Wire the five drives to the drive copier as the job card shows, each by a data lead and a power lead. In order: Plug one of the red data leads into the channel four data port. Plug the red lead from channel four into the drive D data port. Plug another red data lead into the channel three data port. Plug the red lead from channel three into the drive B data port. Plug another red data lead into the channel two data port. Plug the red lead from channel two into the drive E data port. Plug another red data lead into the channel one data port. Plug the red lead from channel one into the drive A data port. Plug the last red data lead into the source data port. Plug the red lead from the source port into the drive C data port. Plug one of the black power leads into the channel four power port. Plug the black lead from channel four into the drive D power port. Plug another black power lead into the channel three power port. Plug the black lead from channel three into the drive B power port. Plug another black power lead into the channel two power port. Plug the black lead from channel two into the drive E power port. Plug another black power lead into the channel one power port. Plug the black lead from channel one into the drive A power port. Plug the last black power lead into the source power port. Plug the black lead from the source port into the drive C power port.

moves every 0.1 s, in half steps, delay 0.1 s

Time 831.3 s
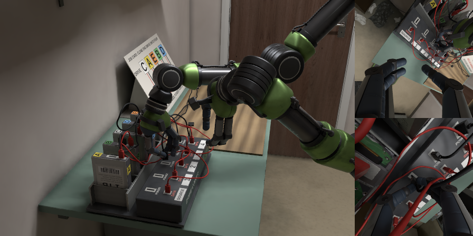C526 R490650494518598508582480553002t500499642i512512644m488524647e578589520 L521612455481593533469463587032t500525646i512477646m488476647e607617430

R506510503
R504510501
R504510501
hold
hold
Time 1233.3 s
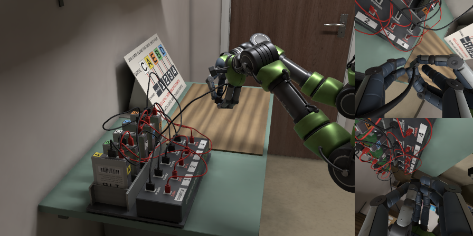C526 R533617524465566433589546499017t500486644i512522647m488519649e636617515 L535617520473588538483457588032t500525646i512476647m488476647e598615422

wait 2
Lt500481499i500518498m500482500
Lt500471493i500527489
Lt500474492i500527488
Lt500481491i500519488
Lt500473484i500524485
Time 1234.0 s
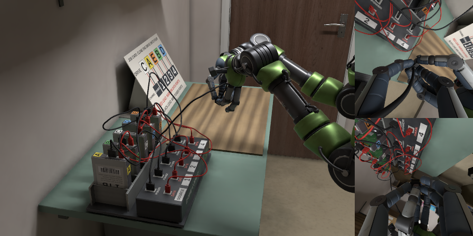C526 R533617523465566433589546499017t500487644i512522647m488519649e636617515 L535617520473588538483457588015t500507644i512491643m488460647e598615422

Lt500470481
hold
Lt500474483i500527484
Rt500498503 Li500528483
Rt500497504
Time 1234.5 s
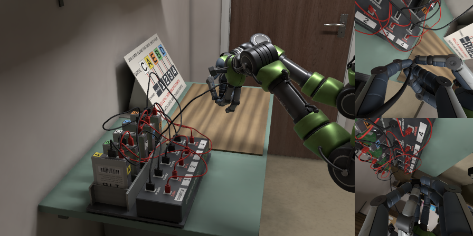C526 R533617523465566433589546499016t500487644i512522647m488520650e636617515 L535617521473588538483456588013t500503643i512489643m488458647e598615422

Rt500497505
Rt500500503
Rt500504500
R499498501500500500500t500507495 L504500496500500500500
R500498503t500503498m500492498
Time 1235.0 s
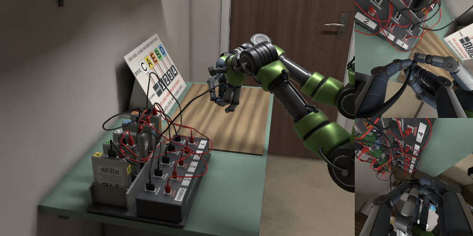C526 R533617523465566433589546499020t500483649i512522647m488518649e636617515 L535616521473588538483456588013t500503643i512489643m488458647e598615422

R500496506t500499501m500499500
R503496511t500497502i500502500m500501500
R506498520t500496501i500503500m500502499
R507500527t500495500i500505500m500503499
R507502530t500491498i500508500m500506498
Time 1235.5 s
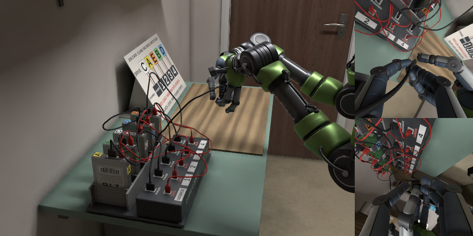C526 R533617525465566433589546499025t500480649i512524647m488521649e635617515 L535617520473588538483456588012t500501642i512487644m488458647e599615422

R509502531t500486497i500515500m500511498
R509502531t500482497i500521500m500516498
R509502531t500483498i500521500m500518499
R510504530i500512500
R509502525i500503499m500507499
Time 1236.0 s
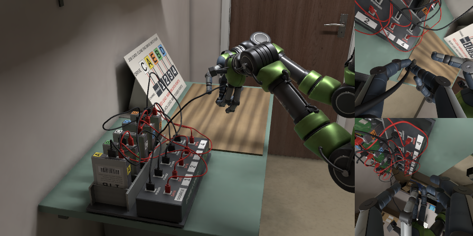C526 R535618531465566433589546499062t500461646i512545647m488536647e634617517 L535617520473588538483456588012t500501642i512487644m488458647e599615422

Rt500499500i500497500
Ri500495500
Ri500495500
L503498497
hold
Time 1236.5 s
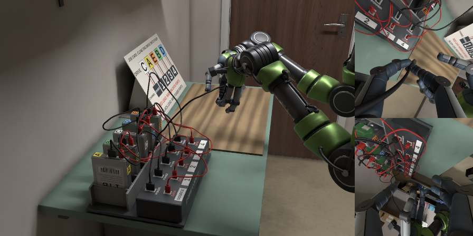C526 R536618535465566433589546499070t500456646i512544647m488543646e633617518 L535617520473588538483456588012t500501642i512487644m488458647e599615422

R501498499501498501500t500504500i500496500m500495501 L497498497
R506492500510496501500t500512500i500488500m500488501 L463494495491502497500
R509486503518492504500i500488500m500488500 L422488494484504493500
R513476504528488505500t500512500i500488500m500488500 L385482495480506483500
R514472505533484507500t500502500i500499500m500499500 L367474496480506469500
R514468505534482508500t500512497i500491498m500491498 L364466491482504455500
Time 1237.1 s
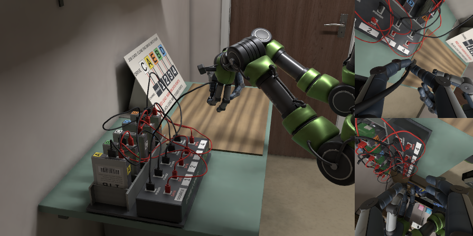C526 R537616536467572439588547508043t500470646i512530647m488530647e632616519 L523615520479592532483464592012t500501642i512487644m488458647e586611432

R513466504534482508500t500504500i500496500m500496500 L370456485484502445500
R513464501534482508500t500503500i500495500m500495500 L382450475481498442500
R514466500533482507500t500507498i500494499m500494499 L393446466477494444500
R514468500531484508500t500523491i500483495m500483495 L400450459472490451500
R513468501528484508500t500499501i500500501m500500501 L405456457468488461500
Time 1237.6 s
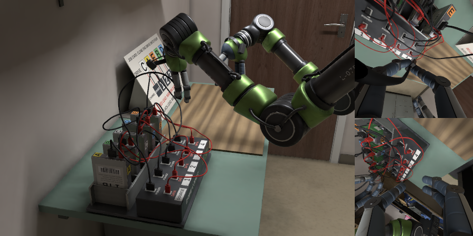C526 R539611537469582452583548528031t500476645i512524646m488524646e629616521 L500608517511597520474484595011t500501642i512487644m488458647e561595443

R513470501527486507500m500505502 L405468457466486472500
R513470501527486507500 L403478462466484483500
R513470501527486507500 L402490463466484495500
R513470501527486507500t500498500i500501500 L401502467466486506500
R513470501527486507500 L413524471465494519500
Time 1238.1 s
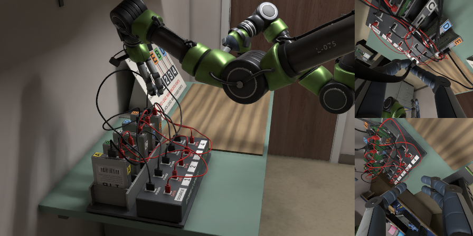C526 R541605538469589466577544545030t500476646i512524647m488523647e626616523 L480603509530595500464512593011t500501642i512487644m488458647e541572449

R513470501527486507500 L429546478466500526500
R513474501524488507500 L457568486476504522500
R510478501518492504500 L479574493
R507486498511494503500 L496558496
hold
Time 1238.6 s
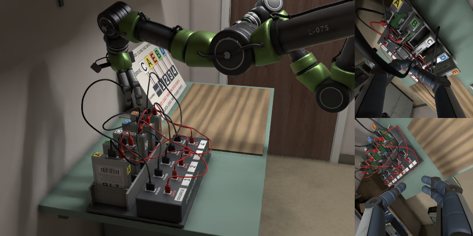C526 R543600539467592479571539559031t500475645i512524647m488524647e624615524 L467612505520596481460525588011t500501642i512487644m488458647e536560453

hold
hold
hold
hold
hold
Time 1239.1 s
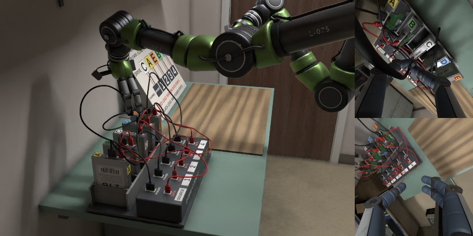C526 R544599539467592481570538561031t500475645i512524647m488524647e623615524 L466616505519596481460525588011t500501642i512487644m488458647e536561453

hold
L503510497
L503522497
L503532500
L503534500
L503534500499500501500
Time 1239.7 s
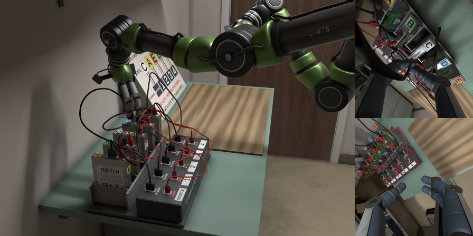C526 R544599539467592481570538561031t500475645i512524647m488524647e623615524 L466620505519596481460525588011t500501642i512487644m488458647e536561453

L504534499
L503528497
L503520497
L504514496
L504510496
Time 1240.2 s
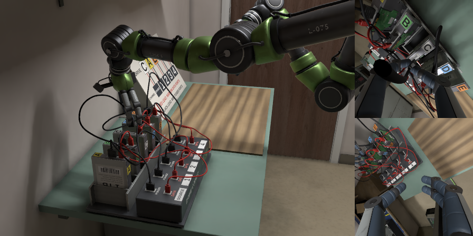C526 R544599539467592481570538561031t500475645i512524647m488524647e623615524 L466626506518596480460526588011t500501642i512487644m488458647e536559454

L504506496
hold
hold
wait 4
L507498496
hold
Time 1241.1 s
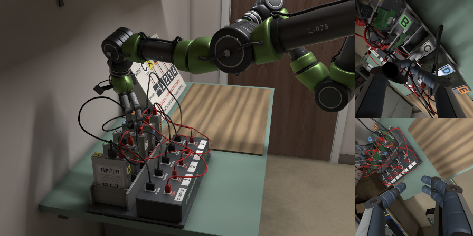C526 R544599539467592481570538561031t500475645i512524647m488524647e623615524 L466627505518596480460526588011t500501642i512487644m488458647e536559454

hold
hold
hold
L504500496
L504506496501500499500
L506510494
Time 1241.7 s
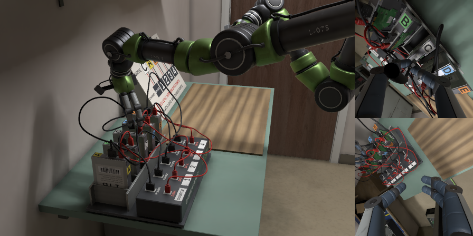C526 R544599539467592481570538561031t500475645i512524647m488524647e623615524 L467627505518596480460526588011t500501642i512487644m488458647e536560454

L506510494
L506510494
L504510496
hold
hold
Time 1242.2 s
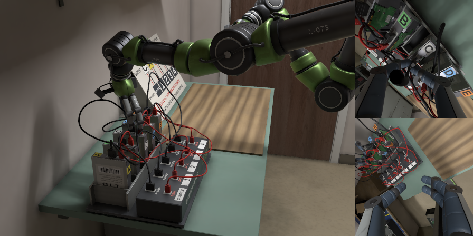C526 R544599539467592481570538561031t500475645i512524647m488524647e623615524 L467630505519596481460526588011t500501642i512487644m488458647e536559454

hold
hold
hold
L504500496
hold
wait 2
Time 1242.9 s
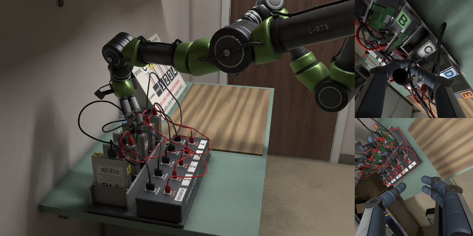C526 R544599539467592481570538561031t500475645i512524647m488524647e623615524 L467631505519596481460526588011t500501642i512487644m488458647e536559454

L506500497
hold
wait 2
L504500496
hold
L504500496
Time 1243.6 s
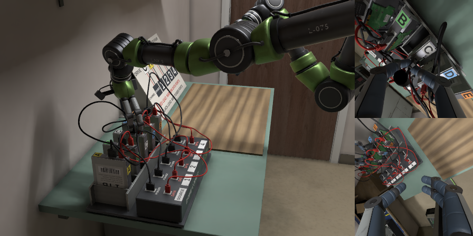C526 R544599539467592481570538561031t500475645i512524647m488524647e623615524 L467631505519596481460525588011t500501642i512487644m488458647e536559454

hold
hold
L504500496
hold
hold
hold
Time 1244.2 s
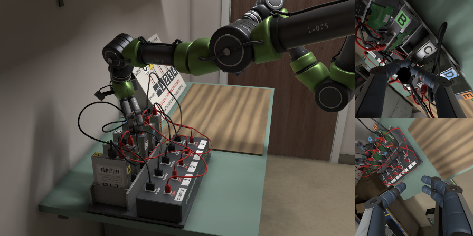C526 R544599539467592481570538561031t500475645i512524647m488524647e623615524 L467631505519596481460525588011t500501642i512487644m488458647e536558454

hold
L503500497
L500498497
L500498497
L500498497e483450509
L501496496e487464507
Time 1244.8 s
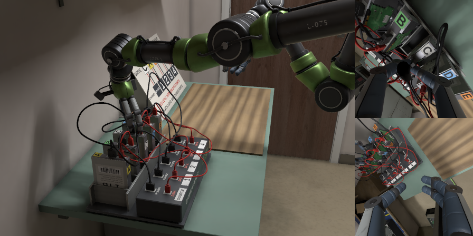C526 R544599539467592481570538561031t500475645i512524647m488524647e623615524 L466631505519596481460526588011t500500642i512486644m488458647e534554455

Le492478503
L503498494
Le492478503
L503500494
L503502494e504510496
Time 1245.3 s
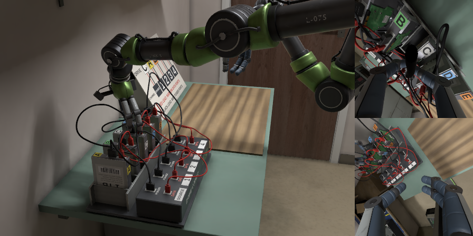C526 R544599539467592481570538561031t500475645i512524647m488524647e624615524 L466631505519596481460526588011t500500642i512486644m488458647e533550455

L503506497502500507500e524578487
L504508496503500514500
L508508494506500520500
L514510491507500527500
L517514491507500530500
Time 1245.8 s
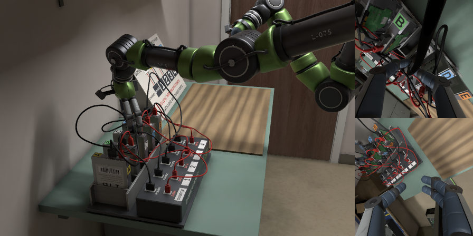C526 R544599539467592481570538561031t500475645i512524647m488524647e623615524 L466632506510598484458519589011t500499641i512485644m488458647e540569452

L515518490506500523500
L514522491
L511526491
L510530493
L511532491497500494500
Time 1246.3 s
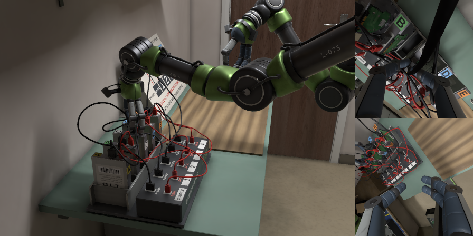C526 R544599539467592481570538561031t500475645i512524647m488524647e623615524 L467632506499599486456512589010t500499640i512485644m488458647e546579449

L511532491497500489500
L511534491496500485500
L513534490496500482500
L514532488497500483500
hold
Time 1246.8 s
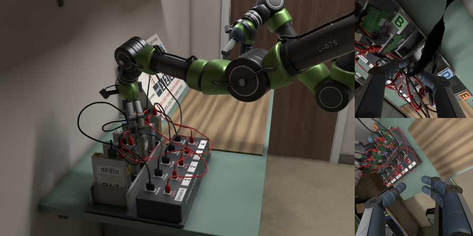C526 R544599539467592481570538561031t500475645i512524647m488524647e623615524 L466633506505599484457516589010t500498639i512484643m488458647e543574451

hold
hold
hold
hold
L517522488
L517516488
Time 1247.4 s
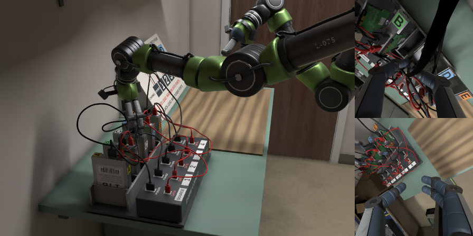C526 R544599539467592481570538561031t500475645i512524647m488524647e623615524 L466633506508598484458518589010t500498639i512484643m488458647e542572451

L517508488
L517502488
L515496490
L513494490
L513494490
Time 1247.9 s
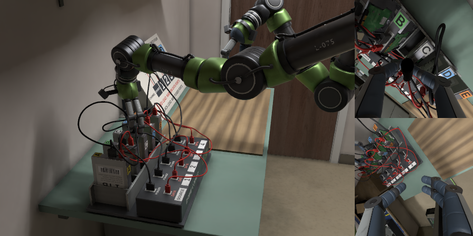C526 R543599539467592481570538561031t500475645i512524647m488524647e623615524 L467632506508598484458518589010t500498640i512485644m488458647e542573451

hold
hold
hold
hold
hold
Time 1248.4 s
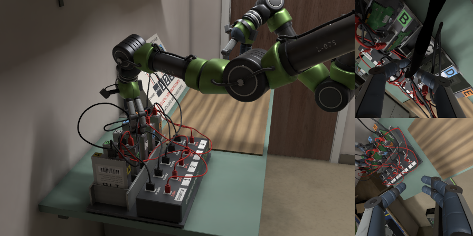C526 R544599539467592481570538561031t500475645i512524647m488524647e623615524 L468631505509598484458519589010t500498640i512485644m488458647e543574450

hold
hold
hold
hold
R500502497497502500500t500496500i500504500m500504500 L501470496
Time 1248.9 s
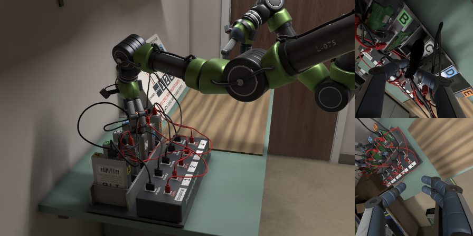C526 R544599539467592481570538561031t500475645i512524647m488524647e623615524 L468631505510598484458519589010t500498640i512484644m488458647e543574450

R499504496496502499500t500495500i500505500m500505500 L501438496
R499508496491504497500 L503400497
R497510494489506497500 L506378500500500503500
R494516494482508496500 L521368504499502504500
R491522494477512495500 L541376512499504507500
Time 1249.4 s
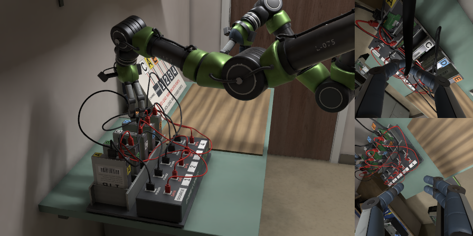C526 R543601539468592477572540557041t500470645i512529647m488528647e624615524 L468616505509598484458518589010t500498640i512484644m488458647e542573451

R489528494470514493500 L572412520499508513500
R487532493466518492500 L599452530500510517500
R487534493463518492500 L621492534500512520500
R489536492463518492500 L632516536503514523500
R487536493463518492500 L639530535506514523500
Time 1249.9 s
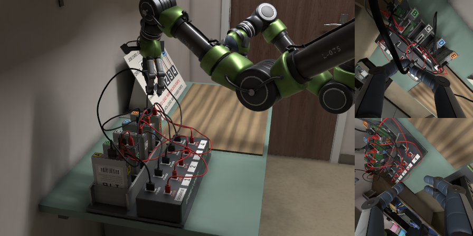C526 R540607537469586458580547537041t500470645i512529647m488528647e627616522 L487603511495599484462513592010t500498640i512484644m488458647e555585453

R489534492465518491500 L639536532509514523500
R489534492465520491500 L639538529514512522500
R489532492466520492500 L638540528519510521500
R487532493466520492500 L638538528526504517500
R490530493466518492500 L636536526531498511500
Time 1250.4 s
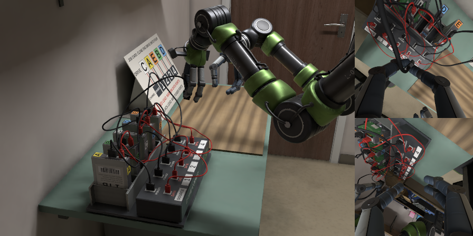C526 R537613536468576443586548516041t500470645i512529647m488528647e630616520 L512610517480598494469499595010t500498640i512484644m488458647e574600448

R490528493469516492500 L625530524535490501500
R491524494474514495500 L606524520535484495500
L569514512527486493500
R499508496493504499500 L537508505
hold
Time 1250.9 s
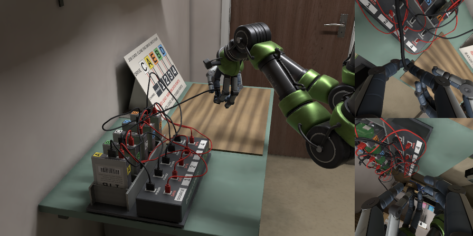C526 R535618535465566433589546499041t500470645i512529647m488528647e632617518 L533616522479597513462479590010t500498640i512484644m488458647e590610437

L506500500
hold
hold
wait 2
R501498499
Lm500488500
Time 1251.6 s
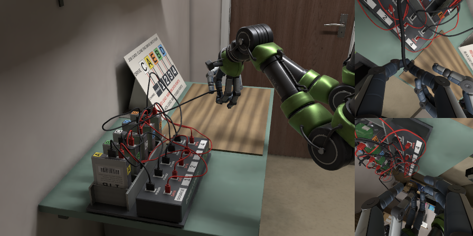C526 R535618535465566433589546499041t500470645i512529647m488528647e633617518 L534616523480597515461478589010t500498640i512484644m488458647e591611436

hold
hold
hold
hold
hold
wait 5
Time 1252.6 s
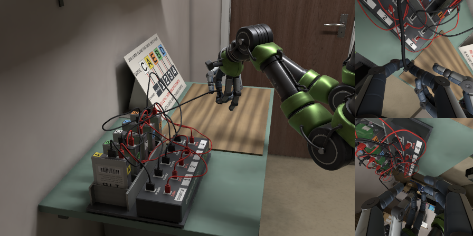C526 R535618535465566433589546499041t500470645i512529647m488528647e632617518 L534616523480597515461478589016t500498640i512484644m488446647e591611436

hold
L500500497
L499500499
hold
hold
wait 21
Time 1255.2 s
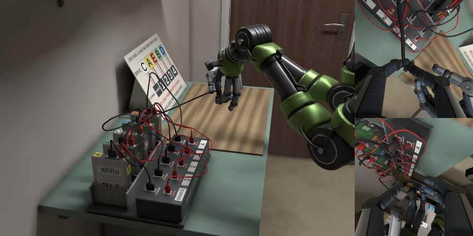C526 R535618535465566433589546499041t500470645i512529647m488528647e632617518 L534616523480597515461478589016t500498640i512484644m488446647e591610436

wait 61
Rt500508500i500492500m500493500
hold
Rt500506500
hold
hold
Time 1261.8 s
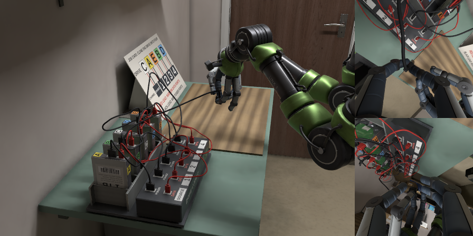C526 R535618535465566433589546499027t500478645i512521647m488522647e632617518 L534616523480597515461478589016t500498640i512484644m488446647e591610436

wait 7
R501496482497498500500
R498492467494496500500
R498490456492496500500
R498490453492494500500
R498492459
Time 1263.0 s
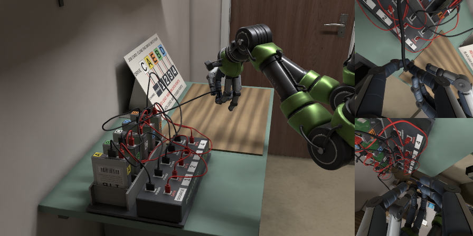C526 R535618531467564431589546499026t500478645i512521647m488522647e633617518 L534616523480597515461478589016t500498640i512484644m488446647e591610436

R497496469
R497498477
R497500483
R497500483
R497500483
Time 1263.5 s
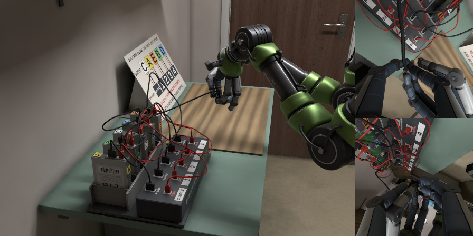C526 R534617525468562429589546500026t500478645i512521647m488522647e634617516 L534616523480597515461478589016t500498640i512484644m488446647e591610436

R497502483
R498502484
hold
hold
hold
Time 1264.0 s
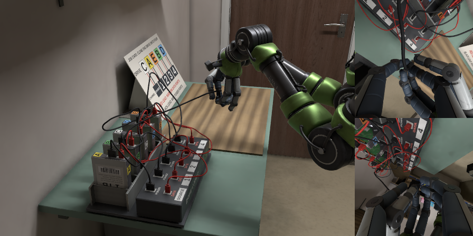C526 R533618523468562429589546499026t500478645i512521647m488522647e635617516 L534616523480597515461478589016t500498640i512484644m488446647e591611436

hold
hold
hold
hold
R501498496
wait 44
Rt500508500m500491500
hold
hold
Rt500506500m500492499
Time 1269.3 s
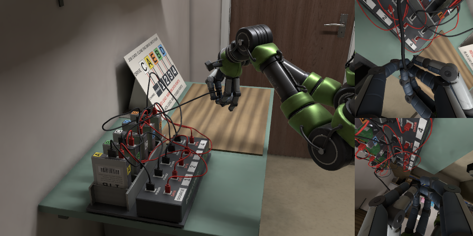C526 R533617523468562429589545500020t500482646i512521647m488518648e635617516 L534616523479597515461478589016t500498640i512484644m488446647e591611436

Rt500509499m500487497 L501498499500498500500
Rt500512498m500483495
Rt500514496m500480492
Rt500515494m500477489
Rt500515493m500475489
hold
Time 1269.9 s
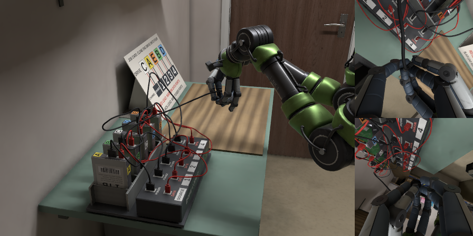C526 R533617523469562429589545500017t500485647i512521647m488517648e634617516 L534617523479597515461478589016t500497640i512484644m488446647e592611435

hold
hold
hold
hold
hold
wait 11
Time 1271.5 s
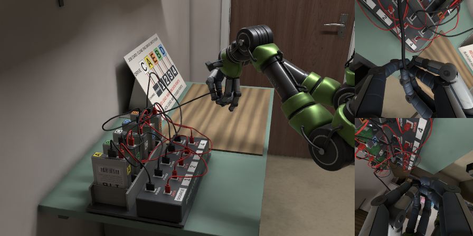C526 R533617523468562429589545500017t500485646i512521647m488517648e634617516 L534617523479597515461478589016t500497640i512484644m488446647e592611436

hold
Lt500487491i500523490
Lt500497498i500506498
Lt500501500i500499500m500499500
Lt500502500i500499500
Lm500502500
Lt500501500m500504500
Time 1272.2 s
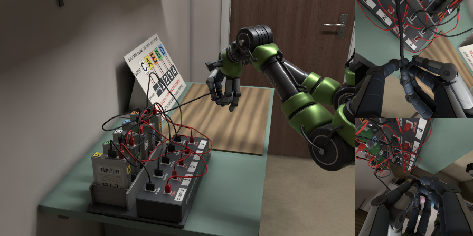C526 R533617523468562429589545500017t500485646i512521647m488517648e634617516 L534617523479597515461478589018t500498640i512481645m488446647e592611436

Lm500506500
L500494497t500501500i500502499m500506500
L501486496m500507500
L504474493m500507500
L506464491t500501500i500503499m500507500
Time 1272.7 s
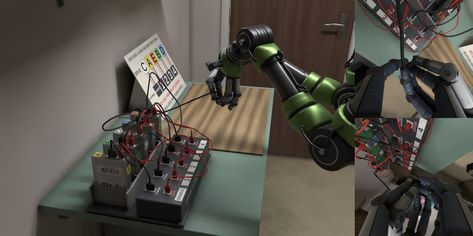C526 R533617523468562428589545500017t500485646i512521647m488517648e634617516 L534616523479597515461478589015t500499640i512481645m488453647e592611436

L507460490m500507500
Rt500501500m500494498 L507460490m500507500
Rt500502499m500491496 L508462489t500503500i500501499m500507500
Rt500504499m500487494 L508462489t500515503i500499500m500507500
Rt500507497m500484492 L510462490t500522504i500497501m500507500
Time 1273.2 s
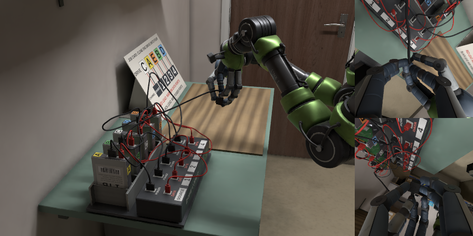C526 R533617523468562429589546500019t500483646i512521647m488517648e635617516 L535609521479597515461478589011t500500640i512481645m488463647e590610438

Rt500511496m500482492 L510464490t500519504i500496502m500507500
Rt500514495m500481492 L508466491t500512502m500507500
L506476491i500497501m500507500
hold
L503494494
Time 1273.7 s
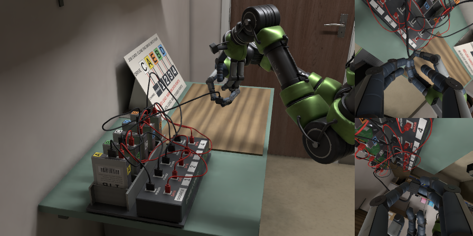C526 R533618523468562429589546500018t500483646i512521647m488515646e635617516 L536602520479597515461478589031t500524645i512477647m488474647e589609440

hold
hold
hold
R500498500506504500500 L503498491508512500500
R500496503510508501500 L504500484520524500500
L504500476527534501500
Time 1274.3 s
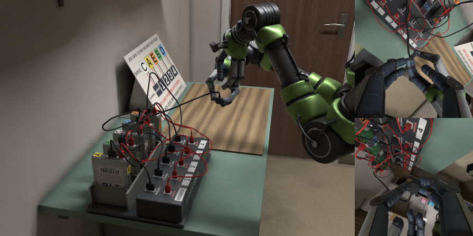C526 R533618523467563430589546499018t500483646i512521647m488515647e635617515 L536602519480596517463476590031t500524645i512476647m488476647e589610438

L504500473530536501500
L503498480523526500500
hold
hold
hold
